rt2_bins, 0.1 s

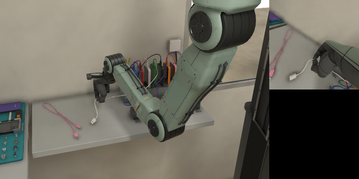R 420 -536 911, 12 5 -99, 31 -95 -1, 0, tips 20 50 127, 26 60 130, 8 54 76, -14 52 67. Camera 285 672 1612, -2 -88 -47, -100 2 -1

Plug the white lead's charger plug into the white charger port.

0 122 125 120 129 129 125 255 128 128 128 128 128 128 128 128 128 128 128 128
